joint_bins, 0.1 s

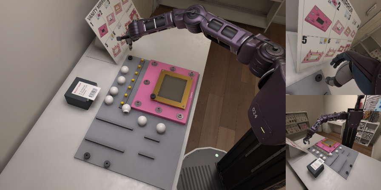R joints 86 62 -119 52 68 -58 93, 482 -605 112, 1 0 -100, 8 -100 0, 34, tips 12 16 104, 20 63 105, 5 62 105, -9 34 55, -18 32 50. Torso joints 711. Base. Camera 558 293 943, -10 -57 -82, -99 12 4

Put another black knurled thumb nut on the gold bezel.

126 127 128 127 128 129 128 105 128 128 128 128 128 128 128 128 128 128 128 128 128 128 128 128 128 128 128
